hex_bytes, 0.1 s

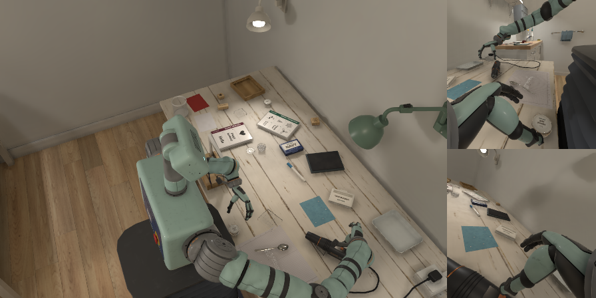R 394 1364 772, -19 91 37, 56 -21 80, 72, tips 13 -3 105, 17 82 105, 4 82 106. L -22 1384 897, -29 74 -60, -90 0 44, 70, tips 13 2 105, 18 -81 105, 4 -81 105. Base. Camera 1462, -4 74 67, 100 6 0

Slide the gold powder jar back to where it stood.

8008008008008008001938008008008008008008008008008137FC81C7E87917EB25F7FE7F380080080E801800800800800800800
